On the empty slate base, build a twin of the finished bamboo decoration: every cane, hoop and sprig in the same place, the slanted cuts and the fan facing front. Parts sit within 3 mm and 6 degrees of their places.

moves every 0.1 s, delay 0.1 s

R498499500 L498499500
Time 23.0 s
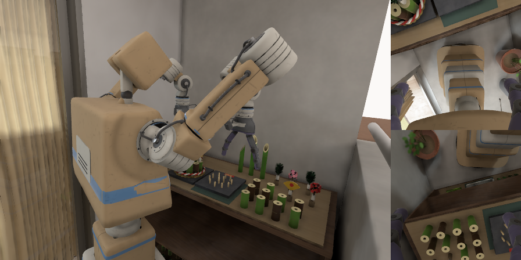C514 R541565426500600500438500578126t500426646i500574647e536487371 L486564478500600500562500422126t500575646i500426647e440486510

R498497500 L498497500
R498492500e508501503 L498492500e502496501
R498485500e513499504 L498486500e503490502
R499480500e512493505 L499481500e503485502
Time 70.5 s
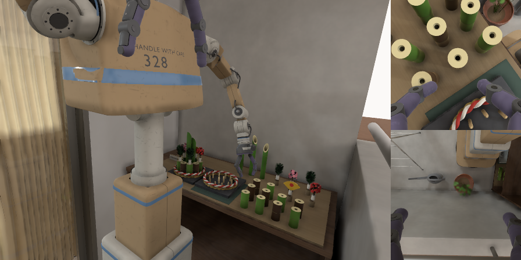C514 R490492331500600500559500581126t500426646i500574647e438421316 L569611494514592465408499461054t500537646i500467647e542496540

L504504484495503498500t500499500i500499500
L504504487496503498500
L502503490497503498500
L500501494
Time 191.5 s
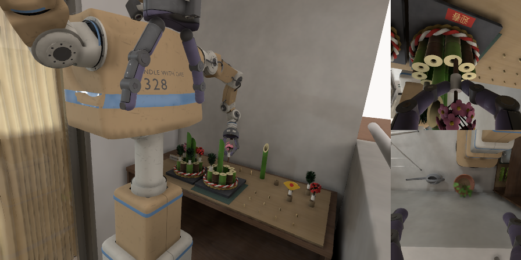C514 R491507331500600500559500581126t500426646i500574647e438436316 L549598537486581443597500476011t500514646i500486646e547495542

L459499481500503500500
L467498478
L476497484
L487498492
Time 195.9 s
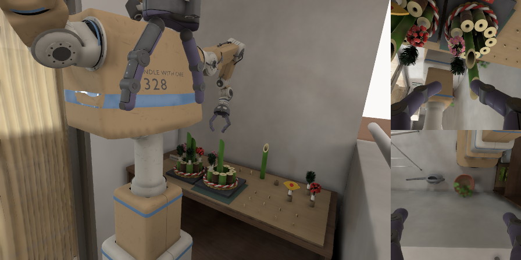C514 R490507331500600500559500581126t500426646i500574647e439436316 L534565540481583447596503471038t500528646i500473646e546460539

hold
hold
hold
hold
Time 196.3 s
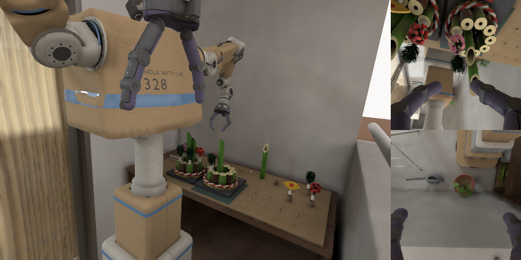C514 R490507331500600500559500581126t500426646i500574647e439436316 L534564540481582447596503471038t500528646i500473646e546459539

R498504499e501505500 L498503500e502507499
R498512500e501513500 L498511500e501514500
R498519500e502520500 L499519500e500520501
R498523500e502523499 L499523500e500524501
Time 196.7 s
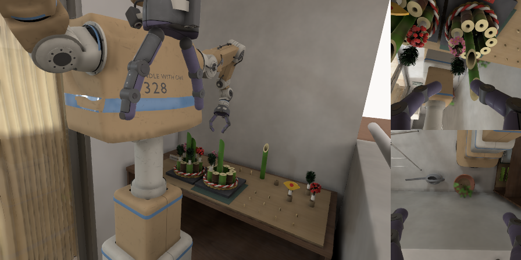C514 R490513331500600500559500581126t500426646i500574647e439441315 L534569540481582447596503471038t500528646i500473646e546465539

R498525500e502524499 L498525500e500525501
R499521500e501521500 L498521499e500522500
R498519499e501520500 L498519499e500520500
R498515499e500518502 L499514500e499516499
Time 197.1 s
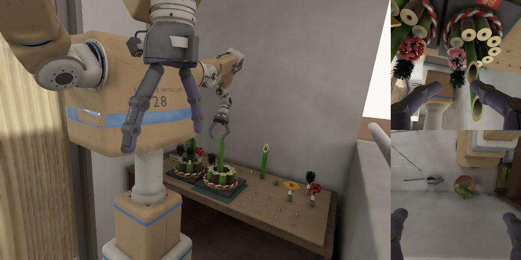C514 R490522331500600500559500581126t500426646i500574647e439448315 L534579540481582447596503471038t500528646i500473646e546472539

R498508500e500511503 L499506500e499509498
R498501500
hold
hold
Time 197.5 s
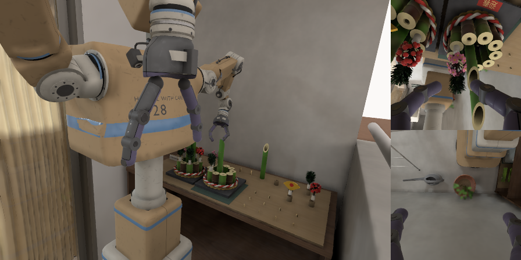C514 R490525331500600500559500581126t500426646i500574647e438453315 L534581540481582447596503471038t500528646i500473646e546477539

hold
L506499491500498500500
L515499482501495499500
L524499473501492499500
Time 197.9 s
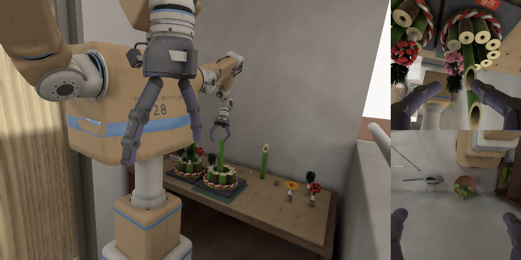C514 R490525331500600500559500581126t500426646i500574647e439453315 L536582537482582446596503473038t500528646i500473646e546476538

L531500467501489499500
L536502466502487499500
L538504468502485499500
L538507471502483499500
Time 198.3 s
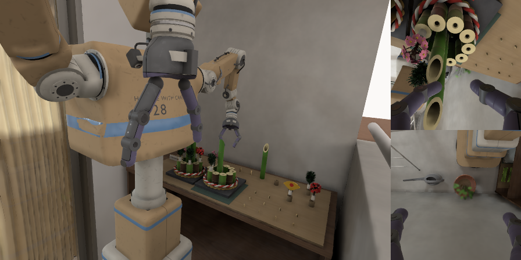C514 R490525330500600500559500581126t500426646i500574647e439453315 L551583523492584446599503490038t500528646i500473646e547471535

L537509475502482499500
L537510477502481500500
L536510480502482500500
L535510481503482499500
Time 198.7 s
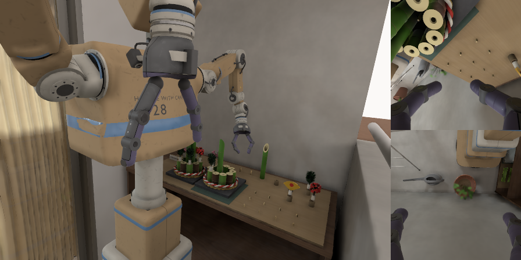C514 R490525331500600500559500581126t500426646i500574647e438453315 L568588512506585448599503517038t500528646i500473646e547472535

L536510480503482499500
L536510479503482500500
L537510479503481500500
L535510480502482500500
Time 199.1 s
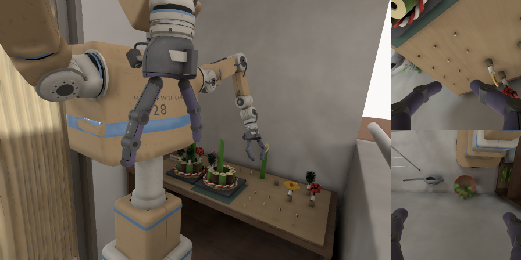C514 R490525331500600500559500581126t500426646i500574647e438453315 L586594502521588456589502546038t500528646i500473646e550479537

L535510480502482500500
L536510480503482501500
L536510480503482501500
L536510480503482501500
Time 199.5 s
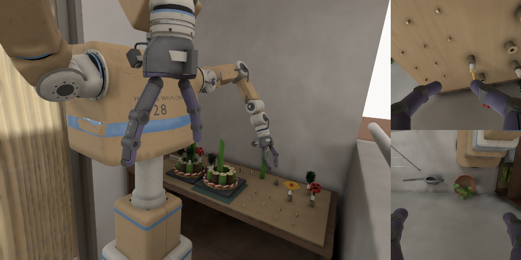C514 R490525331500600500559500581126t500426646i500574647e438453315 L601598494529589465576502565038t500528646i500473646e552488538

L537511480503482501500
L538512481502482501500
L540516481502482501500
L538520484502486501500
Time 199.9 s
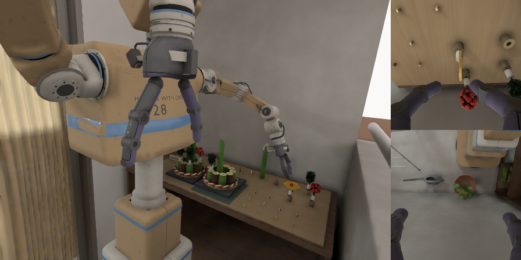C514 R490525331500600500559500581126t500426646i500574647e438453315 L618604486535590475555501583038t500528646i500473646e555512536

L535523486502490501500
L525521491502495500500
L516516495501498499500
L508508499
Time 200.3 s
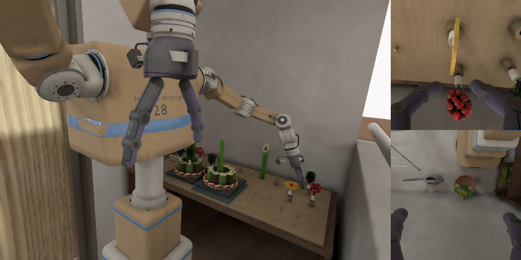C514 R491525330500600500559500581126t500426646i500574647e438453315 L631614480536592482544501590038t500528646i500473646e561531521

hold
hold
hold
L505504497t500496500i500504500
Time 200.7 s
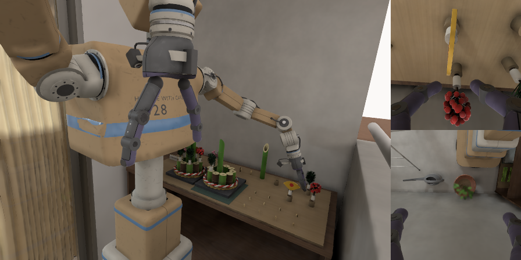C514 R490525331500600500559500581126t500426646i500574647e438453315 L633616480537591482544500590038t500528646i500473646e562533518

L513511493
L518514491t500496500i500504500
L517514492t500496500i500504500
L513511493t500496500i500504500
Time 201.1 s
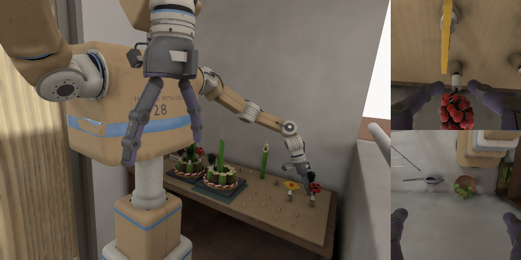C514 R490525330500600500559500581126t500426646i500574647e438453315 L639621477536591481544501590029t500523646i500477646e565536510

L508507495t500496500i500504500
L503502498t500496500i500504500
L500499499t500496500i500504500
Lt500496500i500504500
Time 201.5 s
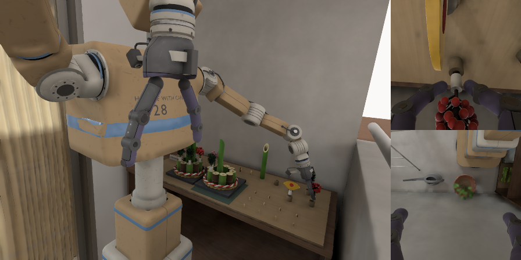C514 R490525331500600500559500581126t500426646i500574647e438453315 L643625476537591482544500590018t500517646i500482646e568537500

Lt500496500i500504500
Lt500496500i500504500
Lt500501500i500501500
Lt500498499i500505498
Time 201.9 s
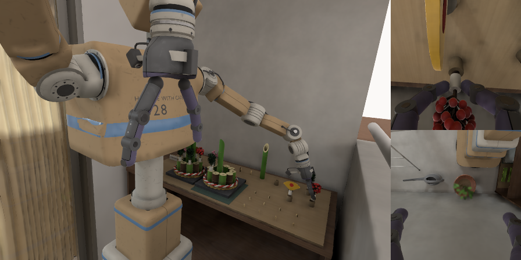C514 R490525331500600500559500581126t500426646i500574647e438453315 L643625476537591482544500590013t500514646i500484647e568537500

Lt500494497i500510496
Lt500491497i500512495
L498496500
L498489500
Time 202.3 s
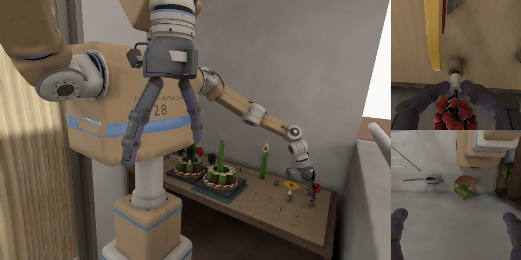C514 R490525331500600500559500581126t500426646i500574647e438453315 L643625476537591482544500590011t500514645i500486646e568537500

L498482500
L498478500
L498476501500501500500
L496469504500505500500
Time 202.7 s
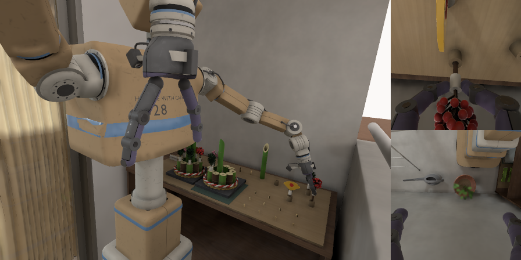C514 R490525331500600500559500581126t500426646i500574647e438453315 L643618476537591482544500590011t500514646i500486646e568535505

L495463508500509500500
L492461513500514500500
L488463516500518500500
L482472517500519501500
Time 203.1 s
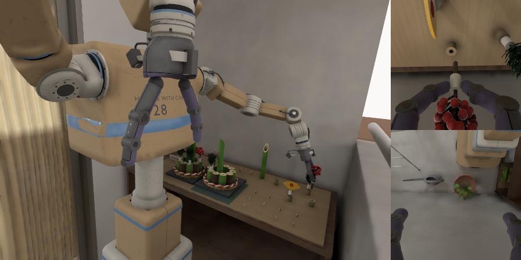C514 R490525331500600500559500581126t500426646i500574647e438453315 L640601481533591476560499580011t500514646i500486646e567526516

L477480516499520501500
L473486515499520501500
L469491515500520500500
L467494515500520500500
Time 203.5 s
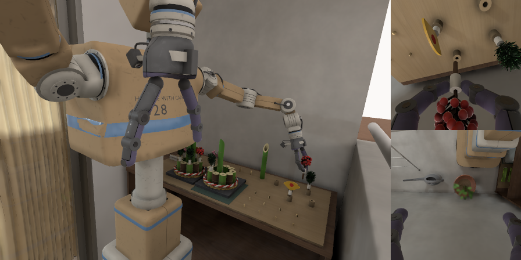C514 R490525331500600500559500581126t500426646i500574647e438453315 L630595488525591467581499559011t500514646i500486646e562519527

L466496514500519500500
L464498514499520500500
L463498514499520501500
L464498514500520501500
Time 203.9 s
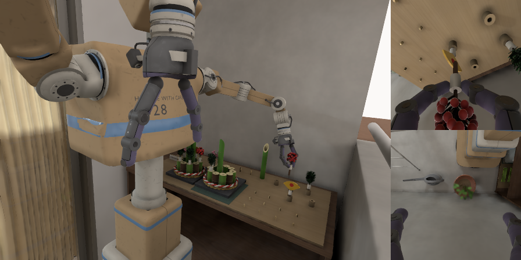C514 R490525331500600500559500581126t500426646i500574647e438453315 L617595493516591462593499536011t500514646i500486646e557512534

L464498514500520500500
L463499514500520500500
L462498513499520500500
L462498513499520500500
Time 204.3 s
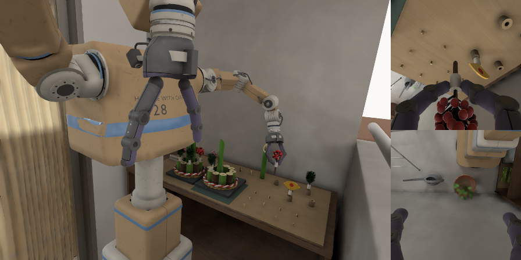C514 R490525331500600500559500581126t500426646i500574647e438453315 L602595500504591460600499508011t500514646i500486646e554499538

L461499514500519500500
L460500513500519501500
L457501512500520501500
L454502511500520500500
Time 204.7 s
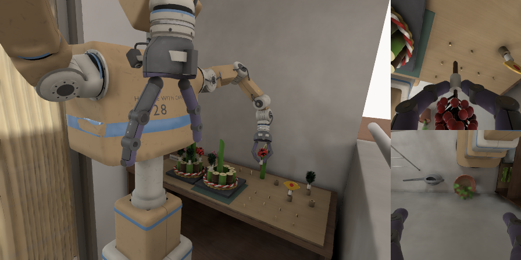C514 R490525331500600500559500581126t500426646i500574647e438453315 L586595506492591460598500479011t500514646i500486646e551489539

L452502511500519500500
L449503510500518500500
L450505508500516500500
L459504506500513501500
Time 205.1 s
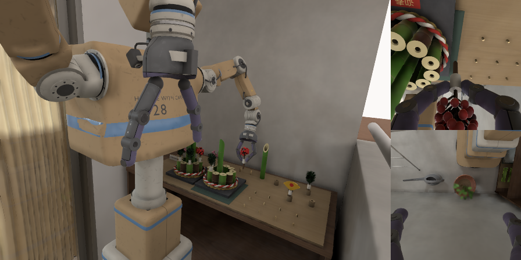C514 R490525331500600500559500581126t500426646i500574647e438453315 L565597511481592464588499453011t500514646i500486646e549482539

L472502504500509501500
R499499500 L485500502
L494499500500501500500
hold
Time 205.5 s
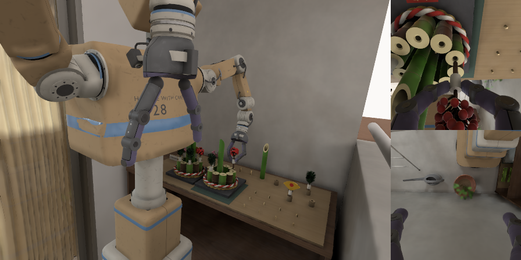C514 R490525331500600500559500581126t500426646i500574647e439453315 L554598513477591466582500443011t500514646i500486646e548480538

hold
L500504500498500501500
L500510500497500502500
L500516501
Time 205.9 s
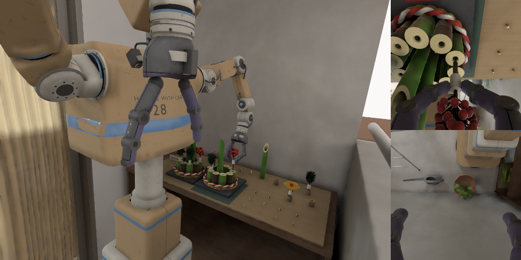C514 R490525331500600500559500581126t500426646i500574647e439453315 L555600513476590465582500443011t500514646i500486646e549481538

L499519500
L498518500500500500500
L498515500
L499509499
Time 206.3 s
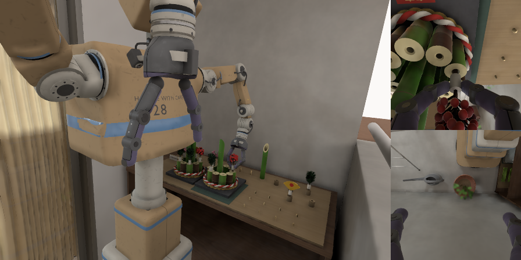C514 R490525331500600500559500581126t500426646i500574647e439453315 L555608513475590463582500443011t500514646i500486646e551490539

hold
hold
hold
Lt500496498i500505498
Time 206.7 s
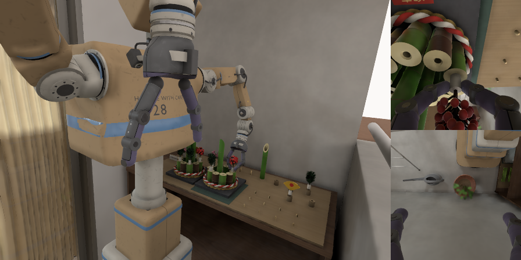C514 R490525331500600500559500581126t500426646i500574647e438453315 L555610513475590464582500443011t500514646i500486646e551493540

Lt500499500i500501500
Lt500502500i500498500
Lt500504500i500496500
Lt500511500i500489500
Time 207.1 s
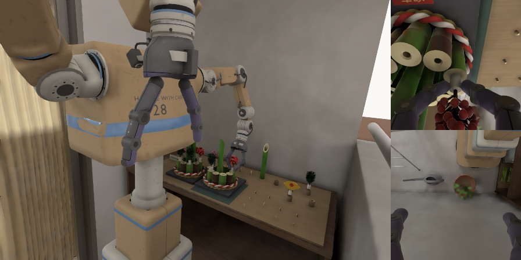C514 R490525331500600500559500581126t500426646i500574647e439453315 L555610513475590464582500443014t500515646i500484646e551492540

Lt500512500i500489500
hold
hold
hold
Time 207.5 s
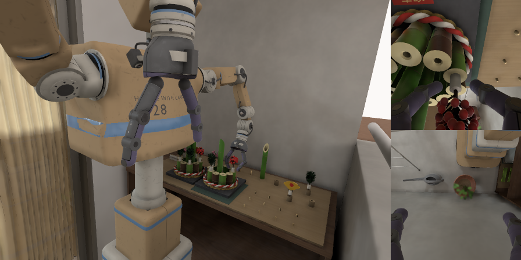C514 R490525331500600500559500581126t500426646i500574647e439453315 L555610513475590464582500443037t500527646i500474646e551492540

hold
L501495504
L506488511
L511482516500499500500
L517479518500496499500
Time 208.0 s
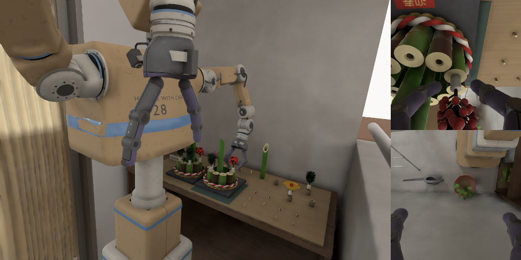C514 R490525331500600500559500581126t500426646i500574647e439453315 L556608515475590464582500443038t500528646i500473646e551491539

L521483512501492499500
L525490502502487499500
L526497494502483499500
L527500490502482499500
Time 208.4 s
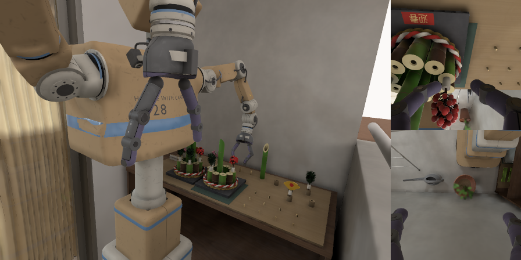C514 R490525331500600500559500581126t500426646i500574647e438453315 L566602519480591463588500453038t500528646i500473646e550487539

L526501489502482499500
L526501489503481499500
L525500489503481499500
L523500490502482499500
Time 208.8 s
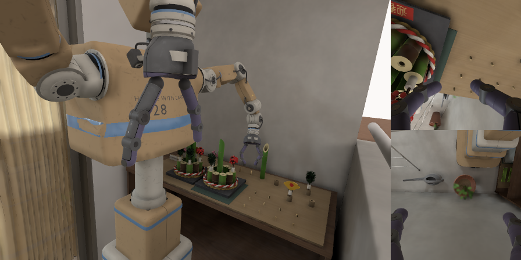C514 R490525331500600500559500581126t500426646i500574647e438453315 L578603515492592462598500479038t500528646i500473646e550490540

L523500489502482499500
L521500488503482500500
L521500488503482500500
L519500488503483500500
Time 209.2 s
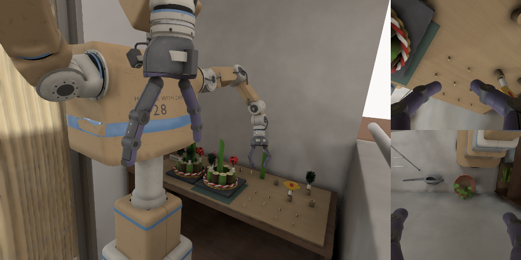C514 R490525331500600500559500581126t500426646i500574647e438453315 L589604510502593464600500507038t500528646i500473646e551493540

L518500487503482500500
L518500486502482500500
L517500487502482500500
L516501487503482501500
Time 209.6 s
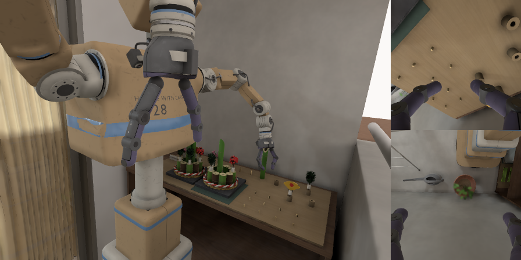C514 R490525331500600500559500581126t500426646i500574647e438453315 L599604503511595470593500536038t500528646i500473646e552500539

L516501486503482501500
L515500486502482501500
L515500486502482501500
L514501486502482502500
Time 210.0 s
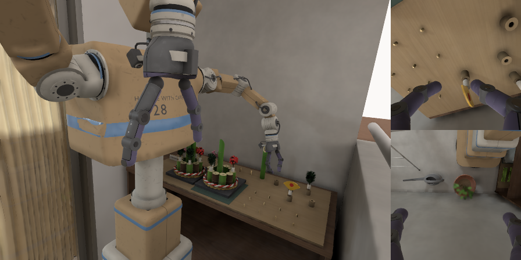C514 R490525331500600500559500581126t500426646i500574647e438453315 L606606498517596477580500560038t500528646i500473646e555508536

L514501485502482502500
L513500485502482502500
L512500486502483502500
L511500487502484502500
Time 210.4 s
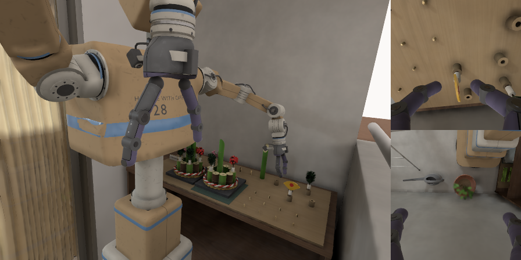C514 R490525331500600500559500581126t500426646i500574647e438453315 L612606492519597484563501577038t500528646i500473646e558516532

L509500489502486501500
L507500491501489501500
L504499494501494501500
L501498497501497500500
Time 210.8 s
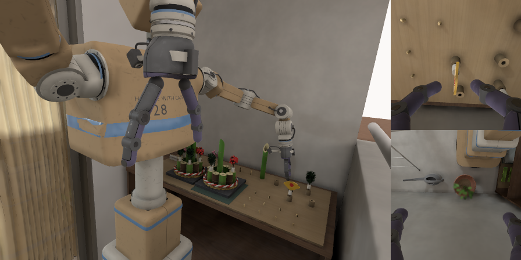C514 R490525331500600500559500581126t500426646i500574647e438453315 L617607487519598490545501589038t500528646i500473646e563523524

hold
hold
L501510499t500496500i500504500
L503522498
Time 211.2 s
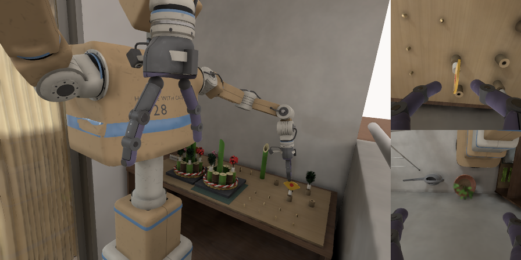C514 R490525331500600500559500581126t500426646i500574647e438453315 L617608487519598491543500590038t500528646i500473646e563524523

L505529497t500496500i500504500
L506530497t500496500i500504500
L504524498t500496500i500504500
L502516499t500496500i500504500
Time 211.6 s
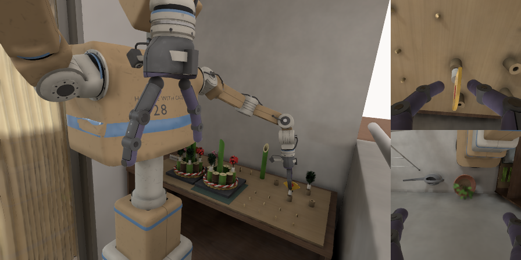C514 R491525331500600500559500581126t500426646i500574647e438453315 L620619486518598491544500590029t500523646i500477646e564530518

L500508499t500496500i500504500
Lt500496500i500504500
L498498500t500496500i500504500
Lt500496500i500504500
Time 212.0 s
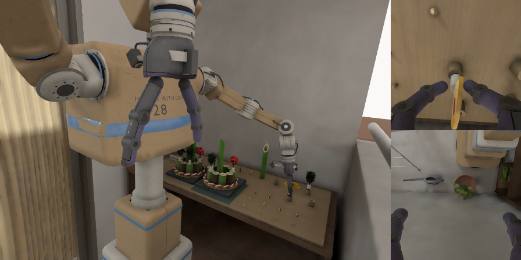C514 R490525331500600500559500581126t500426646i500574647e438453315 L621624485519598491544500590019t500518646i500482646e564532515

Lt500496500i500504500
Lt500496500i500504500
Lt500498499i500504499
Lt500496498i500509497
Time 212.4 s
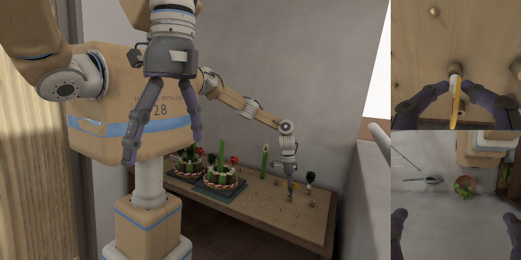C514 R490525331500600500559500581126t500426646i500574647e438453315 L621624485519598491544500590013t500514646i500485647e564532515

Lt500493496i500513494
L498497500i500512495
L498490500t500491497i500512495
L499482500
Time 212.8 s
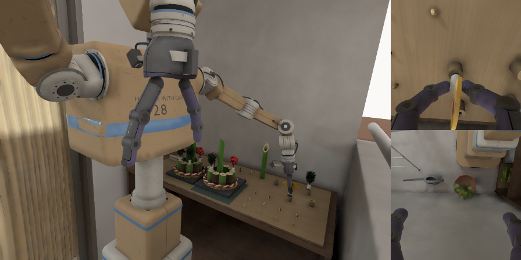C514 R491525331500600500559500581126t500426646i500574647e438453315 L620624485519598491544500590011t500514645i500486646e564532515

L499478499
L497478500500501500500
L489476504500505500500
L479476508500509500500
